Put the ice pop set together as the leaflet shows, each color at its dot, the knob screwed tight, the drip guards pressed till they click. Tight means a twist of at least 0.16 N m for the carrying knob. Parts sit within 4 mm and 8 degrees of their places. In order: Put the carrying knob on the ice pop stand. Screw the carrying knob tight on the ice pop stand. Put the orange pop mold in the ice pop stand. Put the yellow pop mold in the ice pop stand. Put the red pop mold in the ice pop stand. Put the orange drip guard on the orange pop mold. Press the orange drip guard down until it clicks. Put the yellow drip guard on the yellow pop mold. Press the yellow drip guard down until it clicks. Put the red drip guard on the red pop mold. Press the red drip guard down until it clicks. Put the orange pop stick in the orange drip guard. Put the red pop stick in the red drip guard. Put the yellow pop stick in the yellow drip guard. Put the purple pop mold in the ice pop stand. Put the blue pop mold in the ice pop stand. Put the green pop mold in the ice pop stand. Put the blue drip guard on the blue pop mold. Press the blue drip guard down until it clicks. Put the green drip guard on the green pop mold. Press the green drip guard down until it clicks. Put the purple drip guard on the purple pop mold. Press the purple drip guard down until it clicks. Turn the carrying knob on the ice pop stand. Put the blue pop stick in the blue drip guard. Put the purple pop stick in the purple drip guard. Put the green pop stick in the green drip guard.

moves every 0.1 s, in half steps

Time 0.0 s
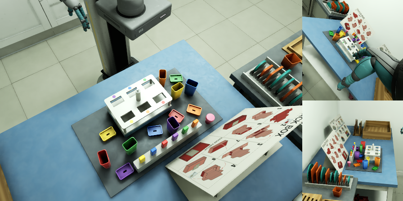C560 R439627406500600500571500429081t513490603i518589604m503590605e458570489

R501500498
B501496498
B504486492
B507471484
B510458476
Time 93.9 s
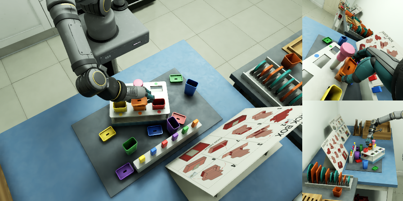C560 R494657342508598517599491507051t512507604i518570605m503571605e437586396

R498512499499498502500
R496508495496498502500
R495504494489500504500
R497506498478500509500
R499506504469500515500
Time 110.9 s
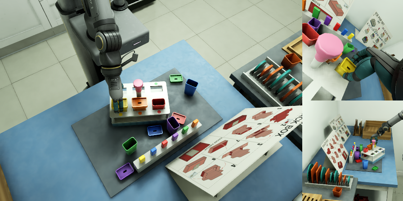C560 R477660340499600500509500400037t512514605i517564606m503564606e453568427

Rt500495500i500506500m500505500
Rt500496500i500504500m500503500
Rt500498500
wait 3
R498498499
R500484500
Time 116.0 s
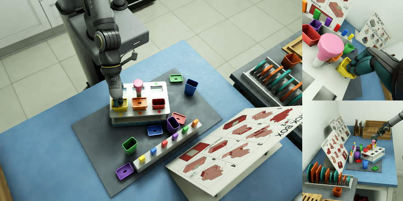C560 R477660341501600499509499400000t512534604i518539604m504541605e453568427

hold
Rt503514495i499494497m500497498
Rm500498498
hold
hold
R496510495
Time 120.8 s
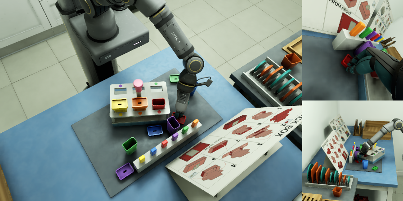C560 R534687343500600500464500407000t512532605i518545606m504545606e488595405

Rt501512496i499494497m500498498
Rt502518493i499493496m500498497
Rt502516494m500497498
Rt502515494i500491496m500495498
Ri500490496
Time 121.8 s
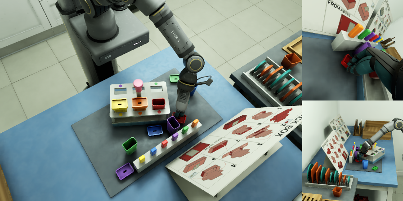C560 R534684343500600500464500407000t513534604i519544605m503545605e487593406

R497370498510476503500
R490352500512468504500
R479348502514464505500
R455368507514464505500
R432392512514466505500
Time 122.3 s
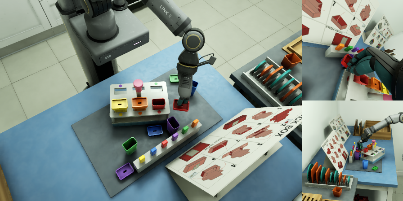C560 R531657343497600508483507402000t513534604i519544605m503545605e475581411

R410420513514468505500m501494497
R404440516511470506500
R415474514509474504500
R433506510506480505500
R458534506506486505500
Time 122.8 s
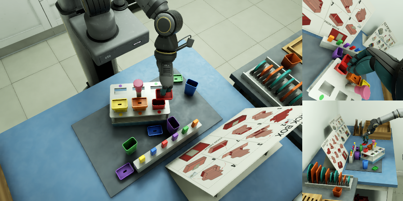C560 R514646346492599513503514401000t513534604i519544605m504545605e462572419

R479544502505490504500
R493536500
hold
hold
hold
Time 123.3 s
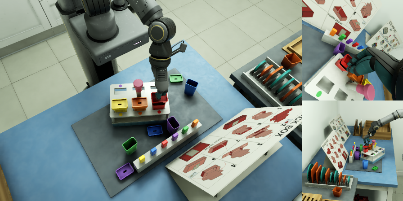C560 R511652347490598515507516401000t513534604i519544605m504545605e462572418

hold
hold
R499510502494504501500
R499518502489508502500
R499522502486510502500
R499520502488508503500
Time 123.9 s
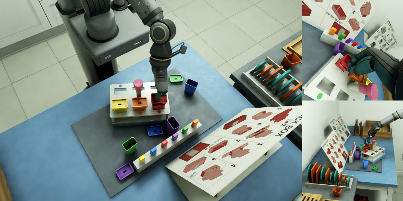C560 R511655347489599511504511401000t513534604i519544605m504545605e463572419

R500518500492506501500
R501514498
R502510497494502498500
R504506495492500494500
R501506498480500487500
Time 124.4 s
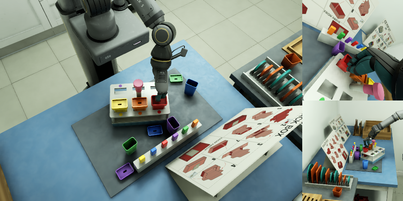C560 R512658347490599506501506400000t513534604i519544605m504545605e464573419

R496510505471500481500
R494510508476500482500t503514495i498490496
R496508509
R496506505
hold
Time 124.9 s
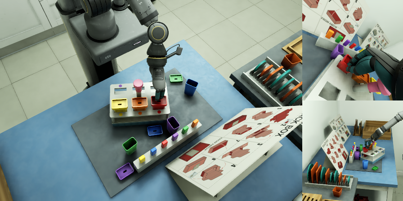C560 R511659347499600493501493400000t513534604i518544605m504545605e463571423

hold
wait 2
R498500499
Rt502511496i499493497m500495498
Rt501504499i499498499m500498499
Rt500499500i500501500m500501500
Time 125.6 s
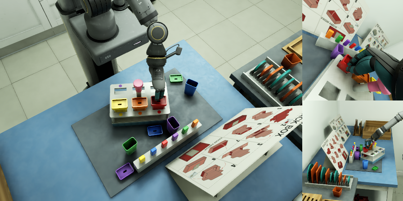C560 R511659347499600493501493400000t513533605i518544605m504545605e463571423

Rt500499500i500501500m500502500
Rt500498500i500502500m500502500
Rt500498500i500502500m500503500
Rt500494500i500507500m500505500
Rt500495500i500507500
Ri500507500
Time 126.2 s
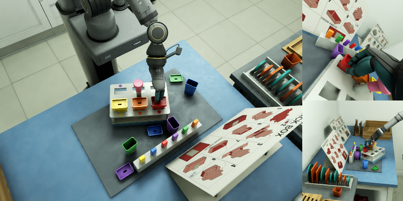C560 R511659347499600493501493400010t513528605i518550605m504551605e463571423

Ri499505500
Ri499502500m499501500
Ri500499500
R498498499i500498500
R498488499
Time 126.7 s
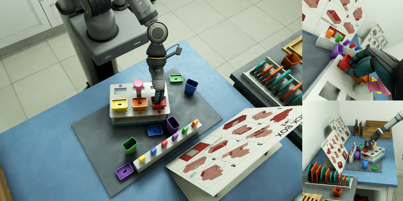C560 R511659347499600493501493400014t513526605i518553605m503552605e463571423

R500476497t499504500i500497500m500497500
R502476491504500501500t499506500i500495500m500495500
R503484482508500499500i500495500m500495500
R503492475511500498500t500506500i500494500m500495500
R502500474512498497500t500506500i500494500m500495500
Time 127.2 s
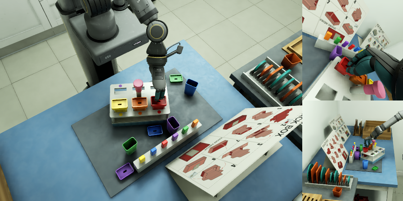C560 R511656345499600496501496400003t512532605i518548606m503547605e462571423

R501510481i500494500m500495500
R500522490506500499500t500504499i500497499m500498500
R499526494t501509497i499493498m500496499
R498526499
R500524500t501504499i500497499m500498499
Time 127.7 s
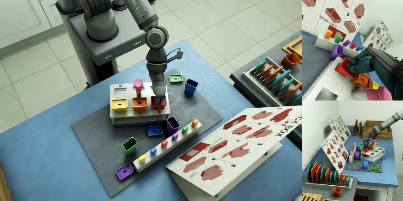C560 R512659343500600500501500400000t512536605i517542606m503542605e463572419

R499524502
R498528499t502505498i500496498m501498499
R498530499t502506498
Rt502507498i499495498
Rt502510497i499494498m500497499
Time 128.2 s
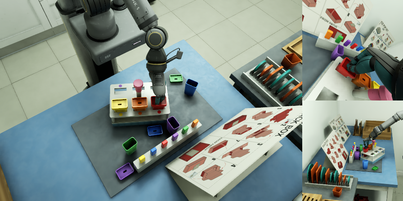C560 R512660344501600499501499400000t511537604i518542605m504542605e464572419

Rt502509497
Rt502507498i500496498m500497499
Rt503514495i499491496m500495498
hold
R497520498
R495504496t504514495m501495498
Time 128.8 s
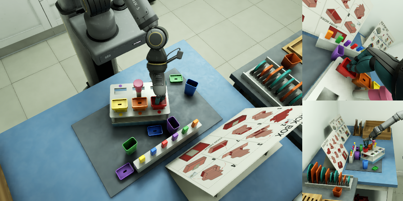C560 R512660344501600499501499400000t510538604i518540605m503542605e464572419

R495488496
R497472498
R497464500t502500500i500502501m501500500
hold
hold
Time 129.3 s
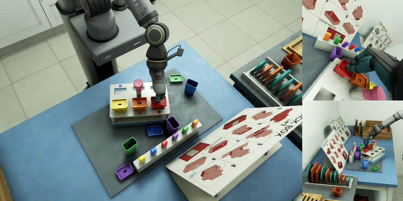C560 R512656343500600500501500400000t511536605i518541605m503542606e462571421

Rt502504498i499498499m500498499
Rt502506498i499496499
Rt502507497i499495498
Rt502512496i499492497m500496498
Rt502505499i500496499m500498499
Rt501503499i500498499
Rt501501499i501498499m500499499
Rt501501499i500501500
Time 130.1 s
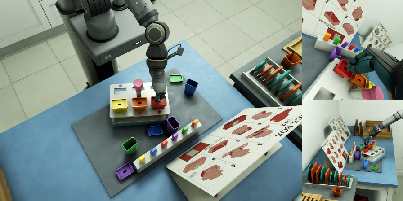C560 R512655344500600500501500400000t511536604i518543605m503542605e462571421

Rt501492502i501511503m500496496
Rt500478503i499528503m501489481
Rt500467502i497539499m502491466
Rt501466499i496532497m502499463
Rt501472497i496518497
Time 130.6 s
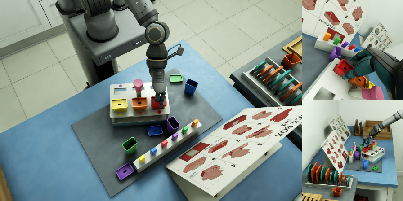C560 R512655344500600500501500400034t512508607i516576608m505532573e462571421

Rt501482496i497513496
Rm500502497
hold
hold
hold
hold
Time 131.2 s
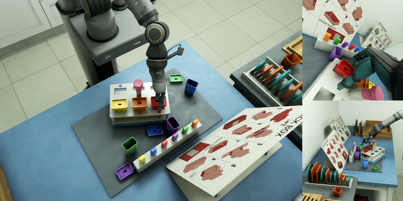C560 R512655344500600500501500400059t513490603i513586605m506537562e462571421

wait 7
R505480496499490502500t500508501i500496500
R510462493499478504500t500514501i500491500
R520454487500460507500t500516501i500489500
R527460483497446510500t500513500
R534472481496436512500t500513500i500492499
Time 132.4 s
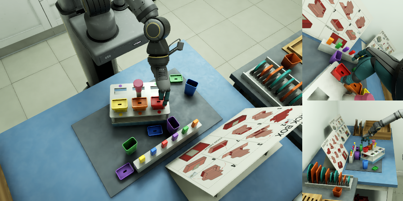C560 R514649342496600499519500402038t513505604i513574606m506537562e461571422

R538482479496430512500t500514500i500489500
R539490477494428511500i500488500e486512462
R541496478492428511500t500501500i500498500
R541500478492428511500t500505499i500494499m500500499
R541502478490428510500t500501500i500496500m499500500
